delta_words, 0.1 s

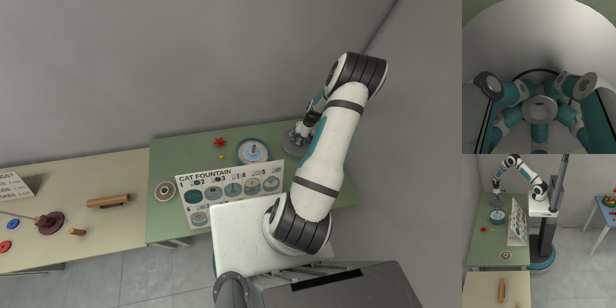R 382 861 589, 0 100 1, -69 0 73, 28, tips 0 -21 146, 21 -7 146, 13 19 146, -13 19 146, -21 -7 146. Base. Head -10 60. Camera 957, 0 87 50, 100 0 0

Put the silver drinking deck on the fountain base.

R left 18 up 49 near 5 tipaway 0 close 15t500515492i482506490m489484490r510483490l520506489 B500500500
